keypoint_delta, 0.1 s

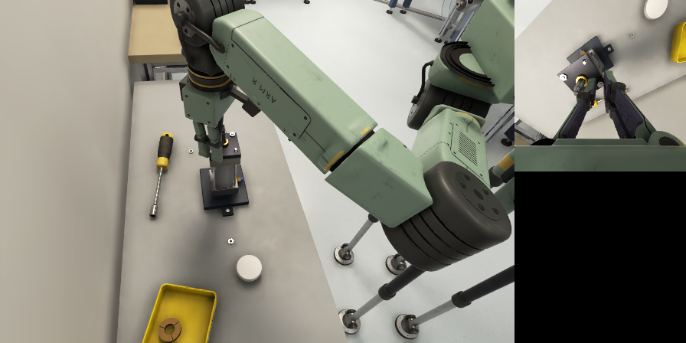R -47 420 389, 0 100 0, -37 0 -93, 12. Base. Camera 584, 6 78 62, 100 -8 0

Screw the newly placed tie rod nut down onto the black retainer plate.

R500500500485500507515500493 B500500500
